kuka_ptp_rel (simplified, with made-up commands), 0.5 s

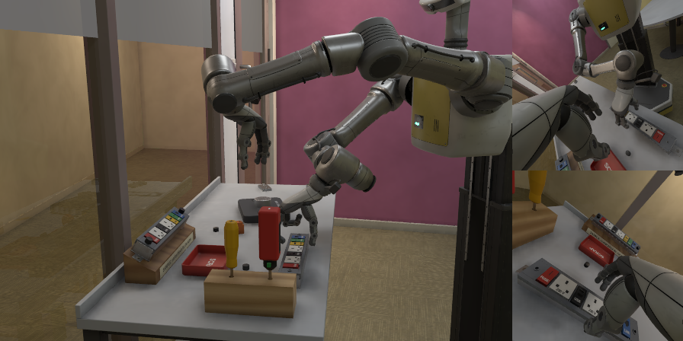R joints 59 -1 -75 84 20 -105 108, 573 168 869, 0 0 -100, 94 -35 0, 67, tips 11 7 134, 24 96 136, 6 85 134, -11 43 71. L joints 99 45 -120 48 -17 92 56, 685 201 1092, -1 -1 -100, 64 77 -1, 53, tips 13 -16 134, 25 -86 135, 7 -85 136, -11 -44 71. Torso joints 757. Base. Camera 879 1396 1325, -16 -96 -21, -99 17 -2

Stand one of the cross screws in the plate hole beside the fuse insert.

R: GRIP(73.6)
R: SET_thumb({thumb_x -1.4, thumb_y -12.6, thumb_z -2.0})
R: SET_index({index_x -5.6, index_y 12.4, index_z -2.0})
R: SET_middle({middle_x 1.1, middle_y -25.1, middle_z -44.6})
L: GRIP(53.7)
